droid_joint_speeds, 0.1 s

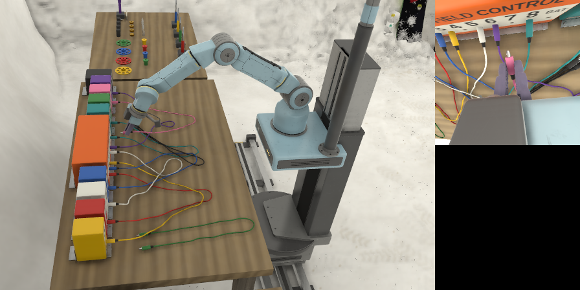R joints -8 51 -1 74 -6 33 -9, 765 87 103, 43 5 -90, 10 -99 -1, 11. Torso joints 539. Base. Camera 712 1485 1138, -17 -77 -62, -98 16 7

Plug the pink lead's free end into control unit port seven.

[-0.08, 0.19, -0.16, -0.41, -0.05, 0.34, 0.18, 1.00, 0.000, 0.000, 0.000, 0.00]
